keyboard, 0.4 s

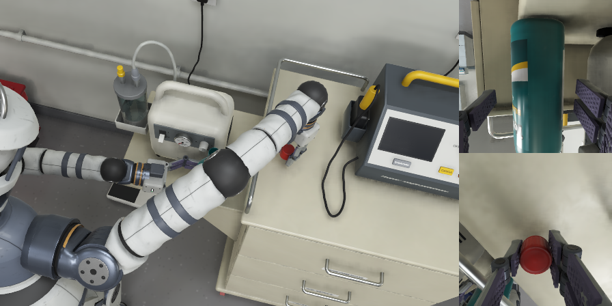R 235 913 537, -1 100 -2, 68 0 -74, 33. L 4 1042 500, 98 17 -4, 4 0 100, 96. Camera 1132, 8 86 50, 100 -9 0

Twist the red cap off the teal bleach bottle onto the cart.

R> d3 f27 q6 x13 L> a18 r4
